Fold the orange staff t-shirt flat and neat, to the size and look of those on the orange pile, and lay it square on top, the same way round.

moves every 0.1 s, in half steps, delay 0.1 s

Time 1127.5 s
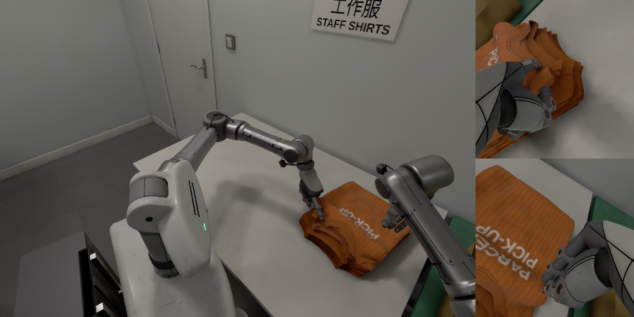C539 R611650355471594483580534549000t517543634i525554635m506554634r489555631e602622266 L563682406490598514446483582000t527414602i529345604m506457572r489460563e475621451

L490502510e494494501
L490502512e492500503
L488504514
L489502516
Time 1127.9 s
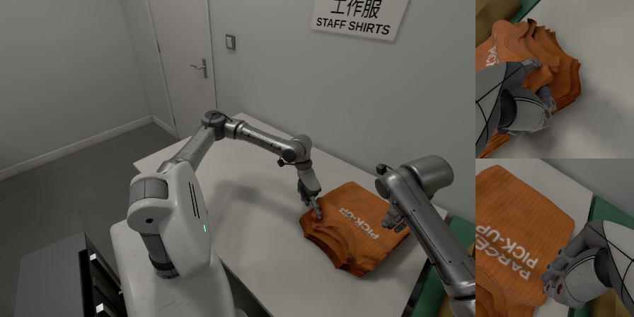C539 R611650355471594483580534549000t517543634i525554635m506554634r489555631e602622266 L562683408490599514446483582000t527414602i529345604m506457572r489460563e473620451

L486508515502500500500
L489504516
L486504515
L486504515
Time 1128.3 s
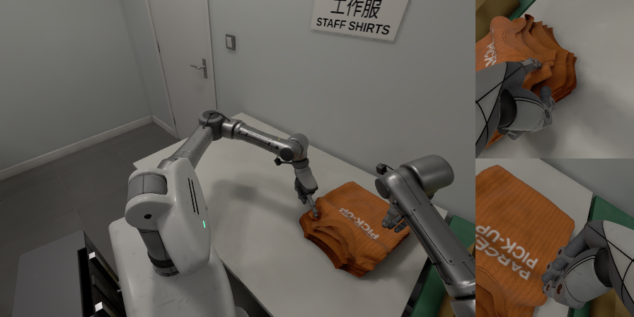C539 R611650355471594483580534549000t517543634i525554635m506554634r489555631e602622266 L560684411491598515446482582000t527414602i529345604m506457572r489460563e470620452

L488506514
L488506514
L488504514
L488502514
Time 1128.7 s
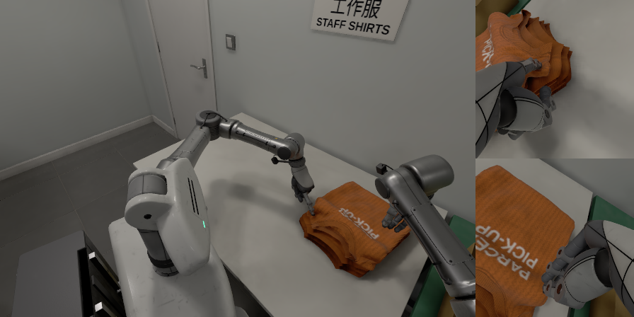C539 R611650355471594483580534549000t517543634i525554635m506554634r489555631e602621266 L557685415491598515446482582000t527414602i529345604m506457572r489460563e467621453

L490502514
L490502512
L492500512
L492498512
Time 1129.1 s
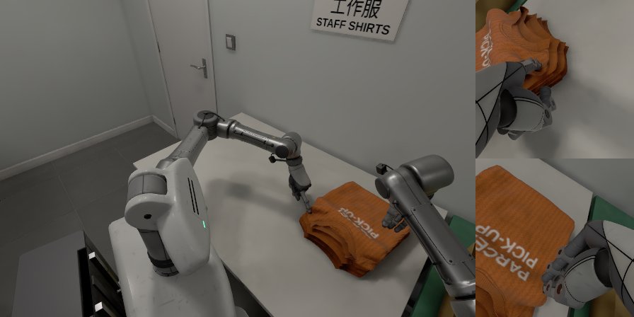C539 R611650355471594483580534549000t517543634i525554635m506554634r489555631e602621266 L555686418491598515446482582000t527414602i529345604m506457572r489460563e465621454

L491498510
L493500507
hold
L498498500
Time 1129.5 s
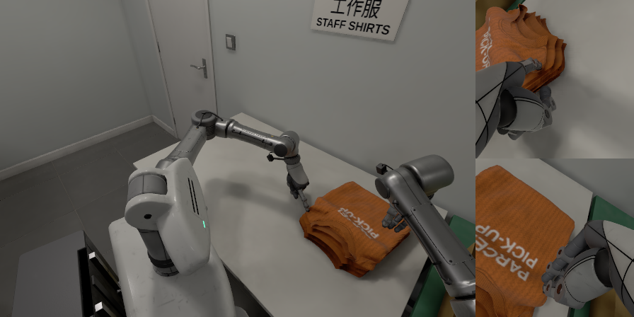C539 R611650355471594483580534549000t517543634i525554635m506554634r489555631e602621266 L554686420491598515446482582000t527414602i529345604m506457572r489460563e463621454

hold
hold
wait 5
R489500506502500498500e499492506 L494494503
R478502514503500495500e499482504 L489490508
